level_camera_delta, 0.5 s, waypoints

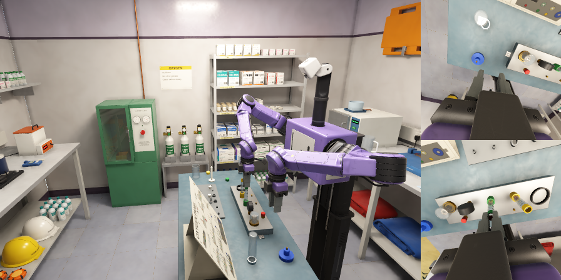R 179 629 1152, 0 100 0, -12 0 99, 10. L 253 579 870, 0 100 0, -24 0 97, 32. Base. Camera 792, 0 32 95, 100 1 0

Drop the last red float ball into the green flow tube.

R500501500500500500510 B500500500
